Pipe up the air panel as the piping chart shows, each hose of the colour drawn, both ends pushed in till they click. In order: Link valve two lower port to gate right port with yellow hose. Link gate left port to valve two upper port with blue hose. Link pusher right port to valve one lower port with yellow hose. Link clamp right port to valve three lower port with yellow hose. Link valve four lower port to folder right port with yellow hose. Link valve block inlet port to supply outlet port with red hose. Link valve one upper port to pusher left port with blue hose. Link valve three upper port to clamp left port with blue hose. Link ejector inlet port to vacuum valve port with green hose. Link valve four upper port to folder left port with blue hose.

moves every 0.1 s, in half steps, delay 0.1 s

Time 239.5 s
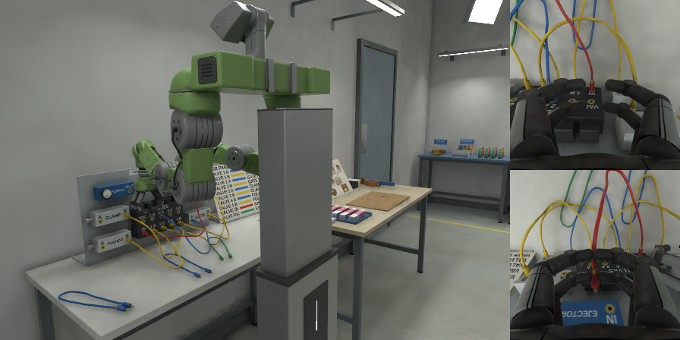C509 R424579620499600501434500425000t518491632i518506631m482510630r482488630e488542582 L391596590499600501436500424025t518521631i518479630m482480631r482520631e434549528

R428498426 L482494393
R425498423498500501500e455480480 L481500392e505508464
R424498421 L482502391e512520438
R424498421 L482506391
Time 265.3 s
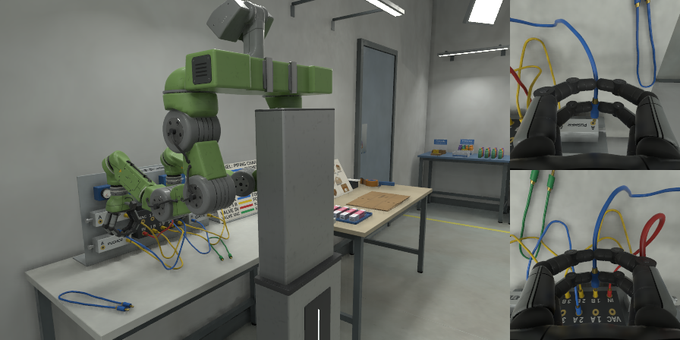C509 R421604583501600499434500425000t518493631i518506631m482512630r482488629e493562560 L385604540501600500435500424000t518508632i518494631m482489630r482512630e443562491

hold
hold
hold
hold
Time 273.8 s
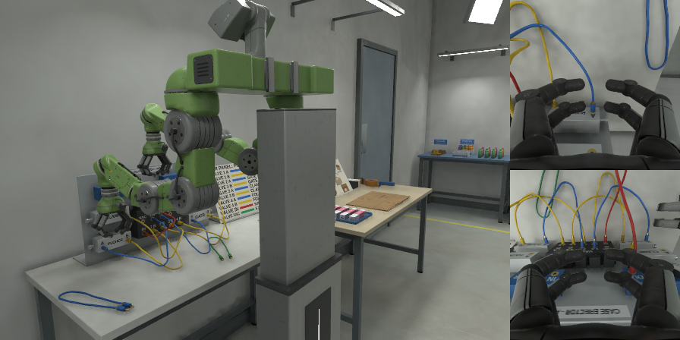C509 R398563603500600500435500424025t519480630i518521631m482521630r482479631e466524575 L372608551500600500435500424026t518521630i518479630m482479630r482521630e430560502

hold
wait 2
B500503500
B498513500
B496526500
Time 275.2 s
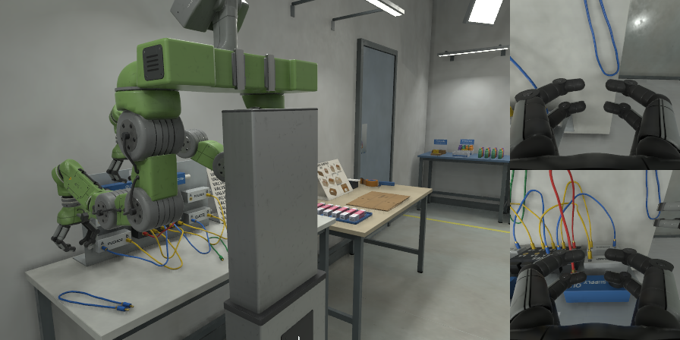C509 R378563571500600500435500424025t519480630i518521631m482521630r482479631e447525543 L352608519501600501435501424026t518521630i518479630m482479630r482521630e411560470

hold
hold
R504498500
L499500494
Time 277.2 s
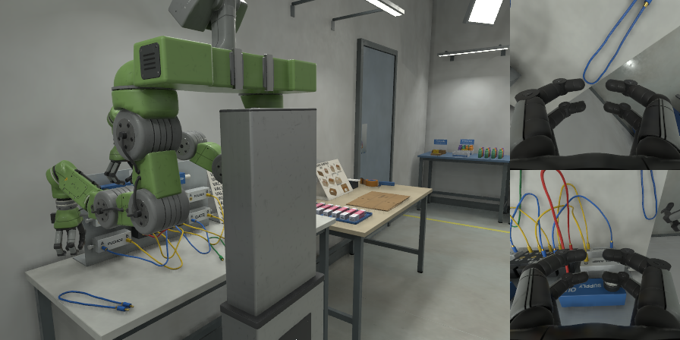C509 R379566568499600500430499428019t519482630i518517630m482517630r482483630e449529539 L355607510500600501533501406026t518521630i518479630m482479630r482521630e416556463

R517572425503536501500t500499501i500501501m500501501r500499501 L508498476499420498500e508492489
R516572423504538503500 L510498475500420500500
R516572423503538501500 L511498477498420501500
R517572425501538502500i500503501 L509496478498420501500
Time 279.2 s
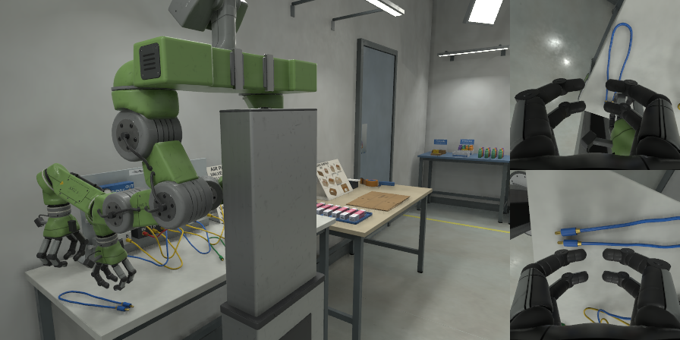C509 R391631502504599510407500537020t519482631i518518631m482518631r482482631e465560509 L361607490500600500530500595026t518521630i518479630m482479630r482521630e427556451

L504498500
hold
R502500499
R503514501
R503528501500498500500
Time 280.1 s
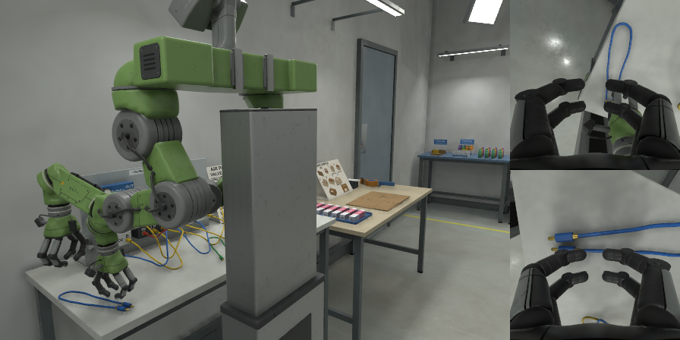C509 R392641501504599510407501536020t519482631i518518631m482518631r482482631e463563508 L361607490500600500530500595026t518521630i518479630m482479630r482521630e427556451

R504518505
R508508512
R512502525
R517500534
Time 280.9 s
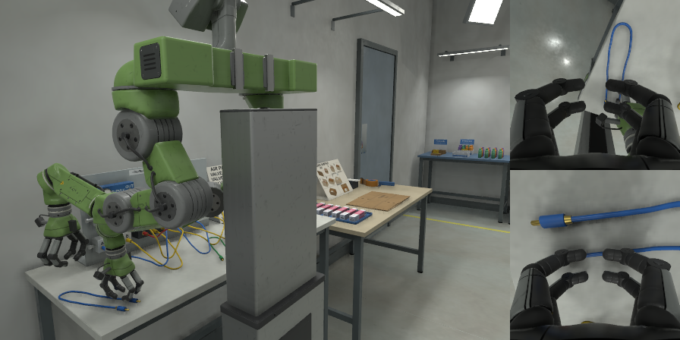C509 R394642508503599510407500537022t519481631i518519631m482519631r482481631e468564512 L361606490500600500530500595026t518521630i518479630m482479630r482521630e427556451

R506468495498550501500
R509478496496570502500
R511484495495580504500
R513486496495584504500
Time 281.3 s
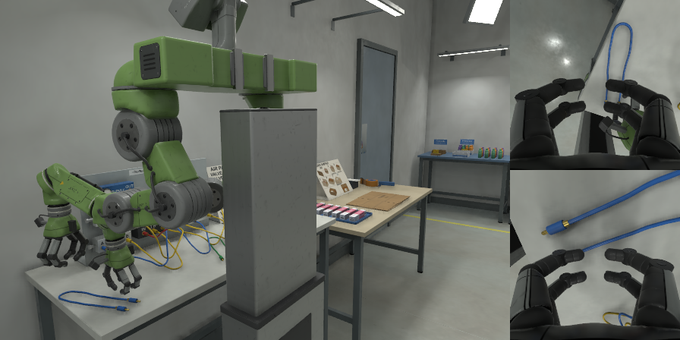C509 R395637507505600507424500565026t519479631i518521631m482521631r482479631e468561512 L361607490500600500530500595026t518521630i518479630m482479630r482521630e427556451

R513486496497584504500
R513486494498584505500
R512486492499584507500
R513486494499580507500e521496501
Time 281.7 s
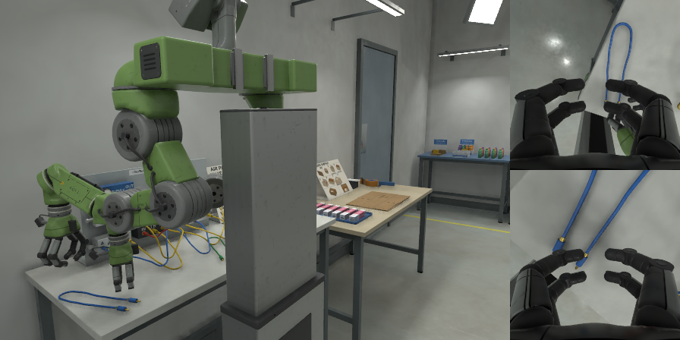C509 R397634506504600501476500597026t519479631i518521631m482521631r482479631e471559513 L361606490500600500530500595026t518521630i518479630m482479630r482521630e427556451

R511488495500566504500e516500501
R507490497501550502500e509498500
R505494497501528502500e503496501
Le496506502
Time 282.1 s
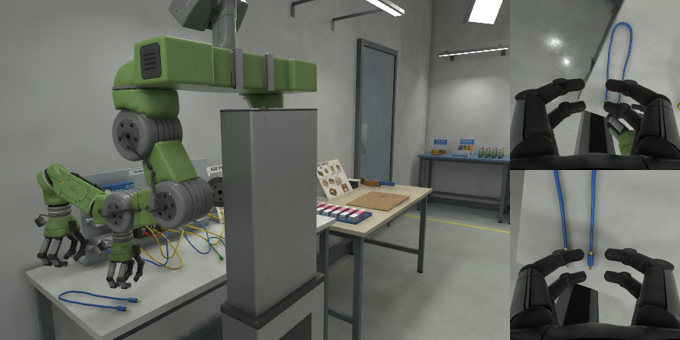C509 R399632505501600500525500597026t519479631i518521631m482521631r482479631e474558513 L361606490500600500530500595026t518521630i518479630m482479630r482521630e427556451

R503500501
hold
hold
hold
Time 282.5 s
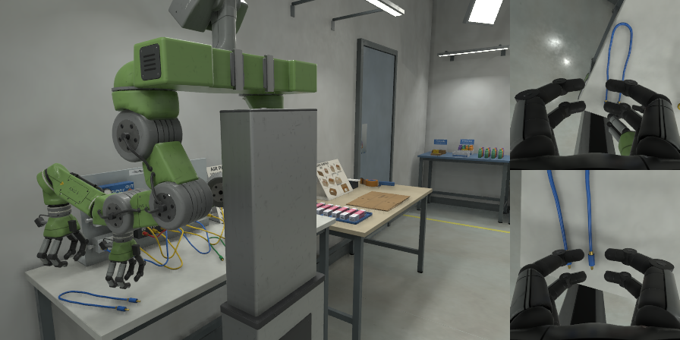C509 R399631505500600500529500596026t519479631i518521631m482521631r482479631e475558513 L361606490500600500530500595026t518521630i518479630m482479630r482521630e427557451

R501512497t500502500i500498500m500498500r500502500
R499526494500498500500
R497540493
R495548494498498501500
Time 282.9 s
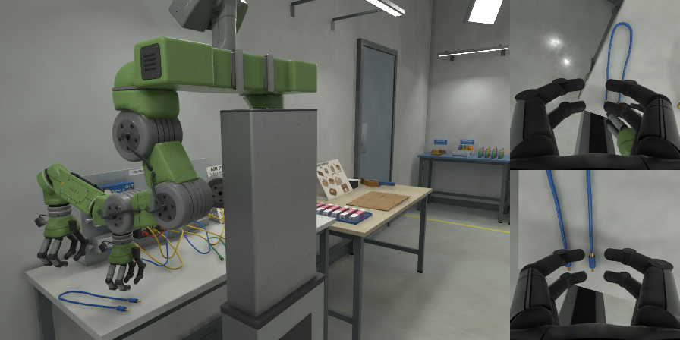C509 R399634504500600500528500596024t519480631i518520631m482520631r482480631e474559513 L361606490500600500530500595026t518521630i518479630m482479630r482521630e427557451

R498546496
R501534497
R502520499
R503510501
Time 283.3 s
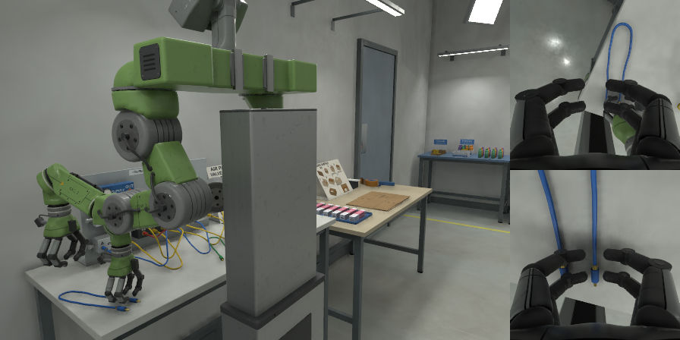C509 R397644503501600500528500596022t519481631i518519631m482519631r482481631e472562512 L361607490500600500530500595026t518521630i518479630m482479630r482521630e427557451

R503504501
Rt500502500i500497500m500497500r500503500
Rt500504500i500495500m500495500r500505500
R502500499t500504500i500495500m500495500r500505500
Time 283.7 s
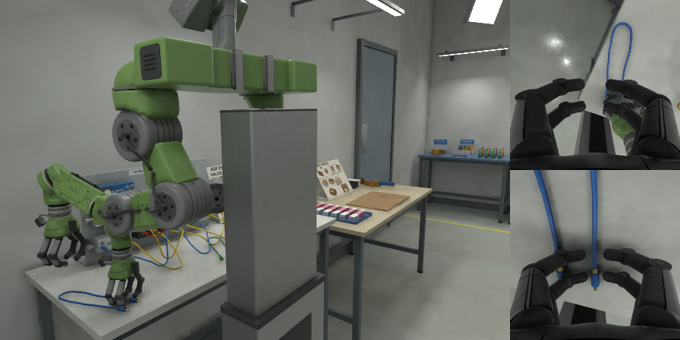C509 R398645503500600499528500596021t519481631i518519631m482518631r482482631e472563512 L361606490500600500530500595026t518521630i518479630m482479630r482521630e427557451

Rt500504500i500495500m500495500r500505500
Rt500504500i500495500m500495500r500505500
Ri500495500m500495500r500505500
Rt500504500i500495500m500500499r500500499
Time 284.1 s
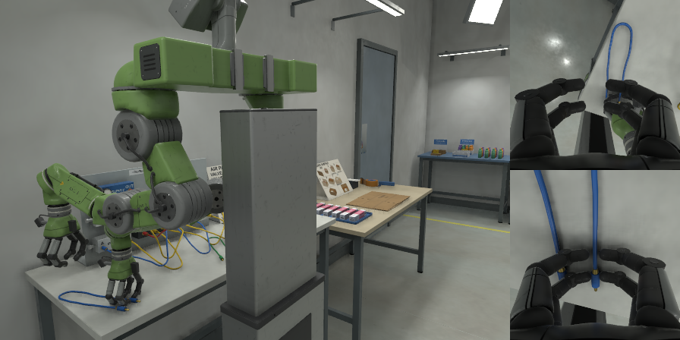C509 R397645503500600500528500596009t519487631i518512631m482513631r482487631e472563512 L361607490500600500530500595026t518521630i518479630m482479630r482521630e427557451

Rt500504499i500495500m500501499
R503500501t500504500i500495500
Rt500504500i500495500
Rt500505500i500494500
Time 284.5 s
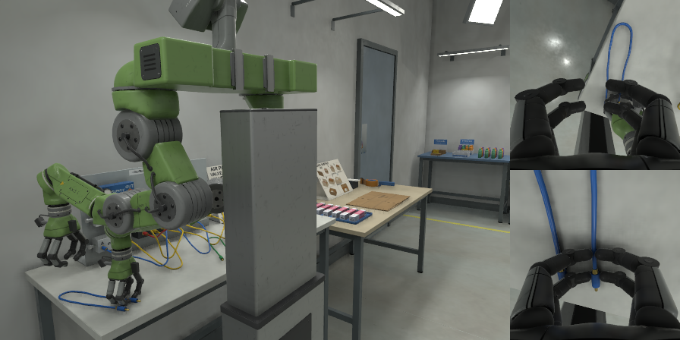C509 R398645503500600500528500596002t519490631i518508631m482514631r482486630e472563512 L361607490500600500530500595026t518521630i518479630m482479630r482521630e427557451

Rt500505499i500494499
Rt500505496i500491495m500493497r500507497
Rt500514488i500479483m500480488r500519488
Rt500521481i500470472m500471478r500528478
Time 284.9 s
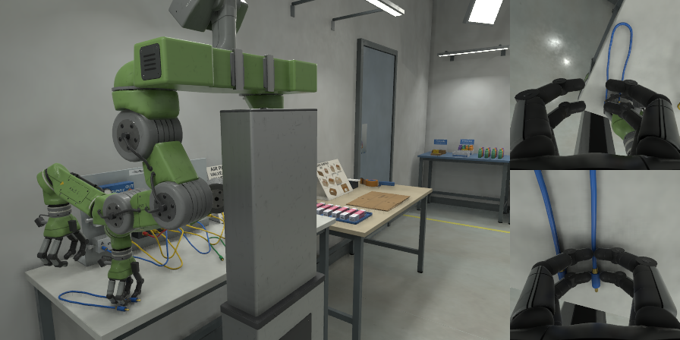C509 R397645503500600500528500596000t519491633i518507633m482514630r482487630e472563512 L361606490500600500530500595026t518521630i518479630m482479630r482521630e427557451

Rt500523480i500468469m500471476r500530476
Ri500468470
Rm500471477
hold
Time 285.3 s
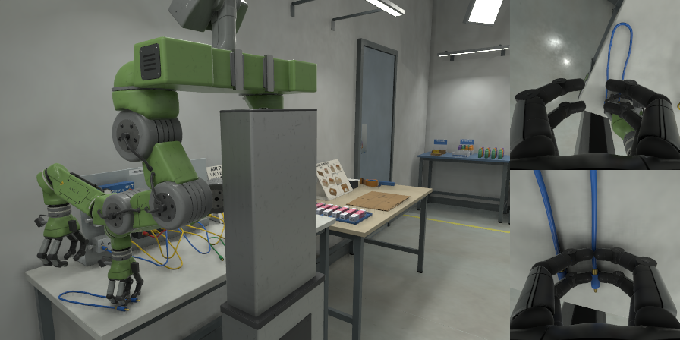C509 R397645503500600500528500596000t519491632i518507631m482511629r482488630e472563512 L361607490500600500530500595026t518521630i518479630m482479630r482521630e427557451

R503500501
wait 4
R503498501
R503488501
R503476501
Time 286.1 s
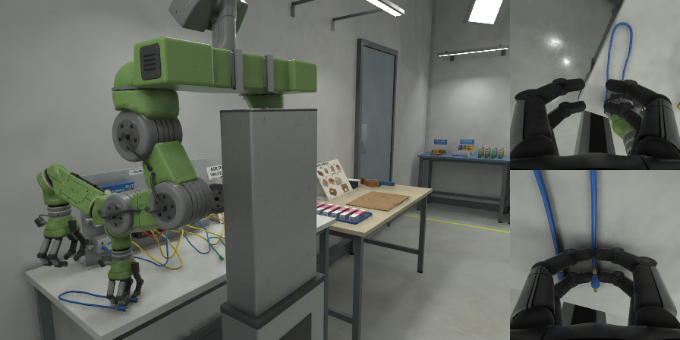C509 R398645504500600500528500596000t519491632i518507631m482511630r482488630e472563512 L361607490500600500530500595026t518521630i518479630m482479630r482521630e427557451

R503462510500496500500 L509504500
R503452525500490500500 L519510502
R504456554500478500500 L542530513
R504468582500468500500 L564548522
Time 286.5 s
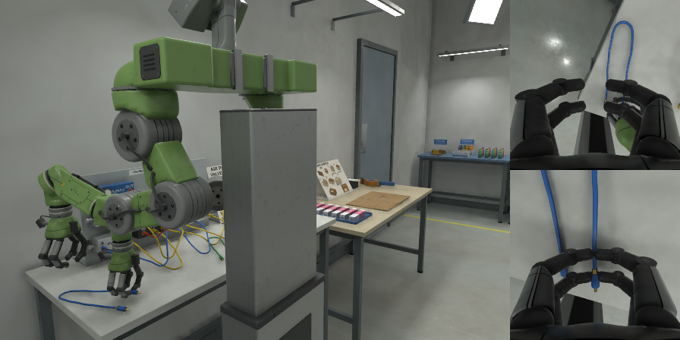C509 R397637507500600500522500597000t519491632i518507631m482511630r482488630e474560514 L363608490500600500530500595026t518521630i518479630m482479630r482521630e430558450

R504476600502462499500 L582560513
R505478602502462499500 L589564501
R505484573500472500500 L590566494
R503490543500484500500 L585564492
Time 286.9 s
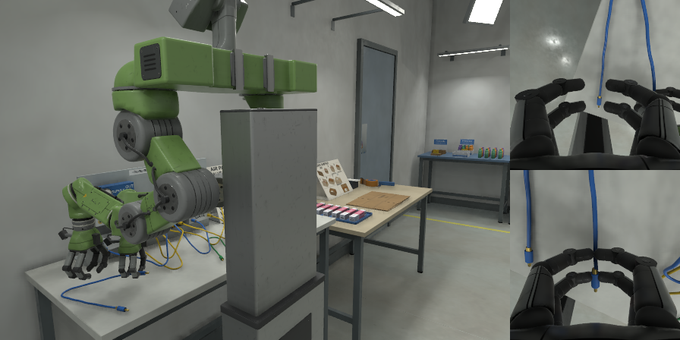C509 R398632528500600499496501600000t519491632i518507631m482511630r482488630e474560520 L380621493500600500530500595026t518521630i518479630m482479630r482521630e442563443

R502496517502492499500 L568550494
L550536498
R502500499 L527520500
hold
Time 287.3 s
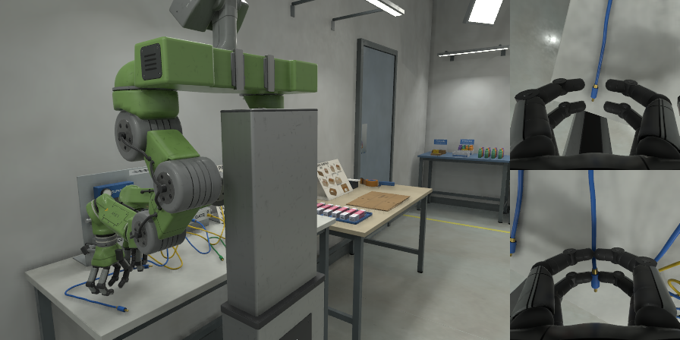C509 R398632531500600500491500600000t519491632i518507631m482511630r482488630e474559521 L393631492500600500530500595026t518521630i518479630m482479630r482521630e448565437

hold
hold
hold
L504512500500506500500t500498500i500502500m500502500r500498500
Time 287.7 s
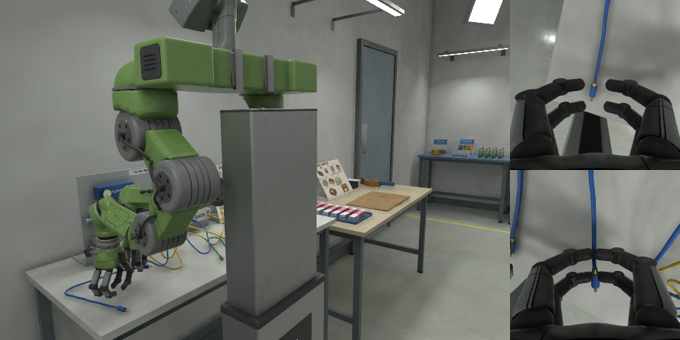C509 R398632531500600500491500600000t519491632i518507631m482511630r482488630e474559521 L393632492500600500530500595026t518521630i518479630m482479630r482521630e448565438

R502498499 L504530500500514500500t500496499i500503499m500503499r500497499
L504542500500520500500t500498500i500502500m500502500r500498500
L503546501500520500500t500498499i500503499m500503499r500497499
L503542501500512500500t500501501i500500501m500500501r500500501
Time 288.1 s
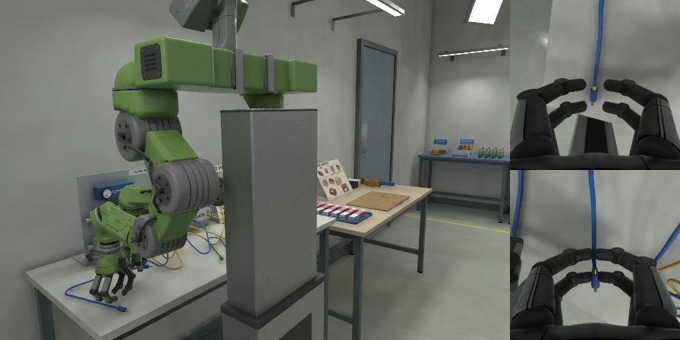C509 R398631531500600500491500600000t519491632i518507631m482511630r482488630e474559521 L394637492500600500538500592021t518518630i518481630m482481630r482519630e448567438

L503532501
L504520498
L504510498
hold
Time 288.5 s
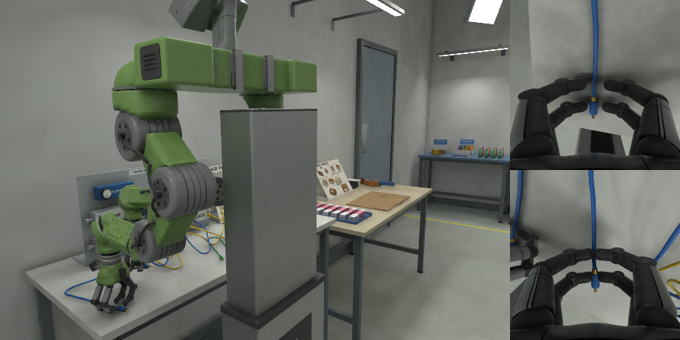C509 R398632531500600500491500600000t519491632i518507631m482511630r482488630e474559521 L394645492501600500543500590022t518519631i518481631m482481631r482519631e447570438

L500500500
hold
Lt500495500i500505500m500505500r500495500
hold
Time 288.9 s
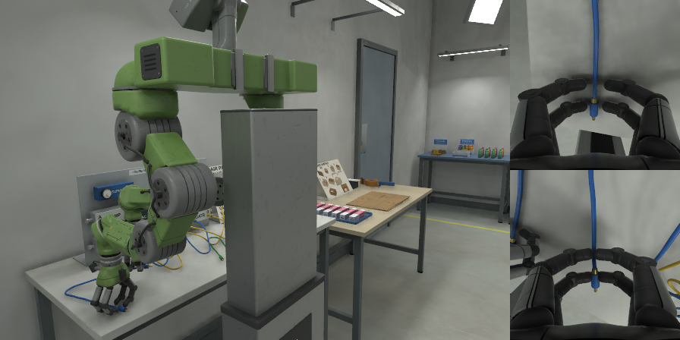C509 R398631531500600500491500600000t519491632i518507631m482511630r482488630e474559521 L394645492501600500543500590022t518519631i518481631m482481631r482519631e447570438

Li500505500m500505500r500495500
Lt500497500i500505500m500505500r500495500
Lt500497500i500505500m500505500r500495500
Lt500497500i500505500m500501500r500499500
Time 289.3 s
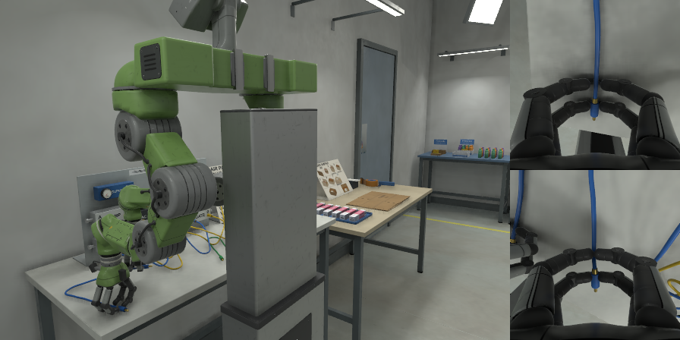C509 R398631531500600500491500600000t519491632i518507631m482511630r482488630e474559521 L394645492501600500543500590012t518514631i518486631m482486631r482514631e447570438

Lt500496500i500505500m500500499r500500499
Lt500496500i500505500
Lt500496500i500505500
Lt500496500i500506500
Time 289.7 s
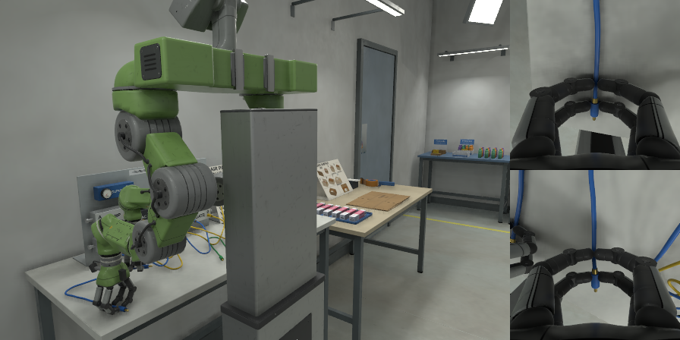C509 R398632531500600500491500600000t519491632i518507631m482511630r482488630e474559521 L394645492501600500543500590002t518509631i518492631m482487631r482514631e447570438

Lt500495499i500506499
Lt500496496i500507495m500506497r500494497
Lt500487490i500520485m500519489r500481489
Lt500480483i500529474m500528479r500472479
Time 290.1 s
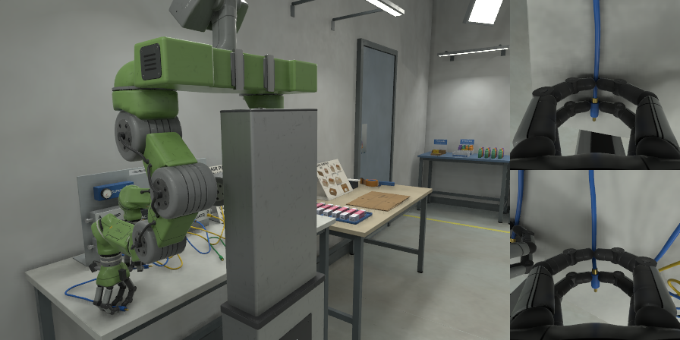C509 R398632531500600500491500600000t519491632i518507631m482511630r482488630e474559521 L394645492500600500543500590000t518509633i518493633m482487631r482513631e447570438

L503500501t500477480i500532470m500530475r500470475
Lt500478481m500529476r500470476
Lt500478481
Lm500529476
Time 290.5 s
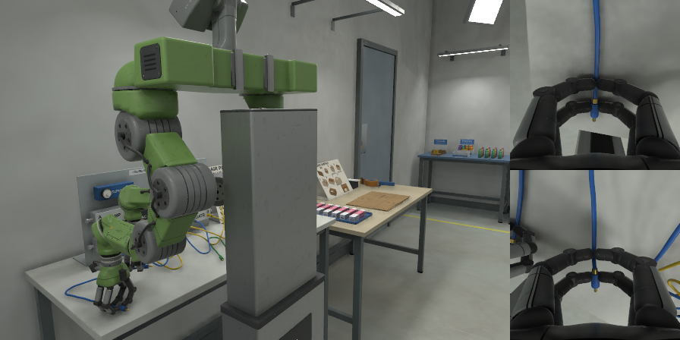C509 R398631531500600500491500600000t519491632i518507631m482511630r482488630e474559521 L394645493500600500543500590000t519509632i518493631m482489630r482511630e447570438

L502500499
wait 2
L502496499
L502488499
L502476499
L502464499
L502460499
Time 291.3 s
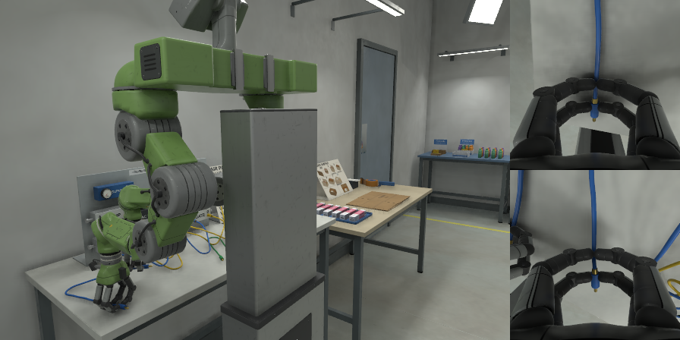C509 R398632531500600500491500600000t519491632i518507631m482511630r482488630e474559521 L394643492500600500543500590000t519509632i518493631m482489630r482511630e447569438

L503468501
L503484501
hold
hold
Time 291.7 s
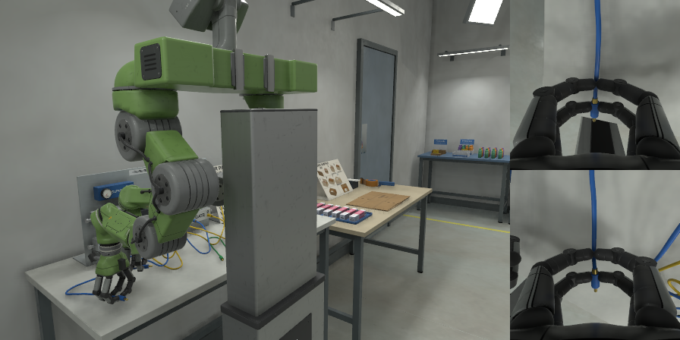C509 R398631531500600500491500600000t519491632i518507631m482511630r482488630e474559521 L394637492500600500543500590000t519509632i518493631m482489630r482511630e448567438

hold
hold
R500478504500486500500 L494478501500514500500
R497456512500472500500 L487454504500530500500
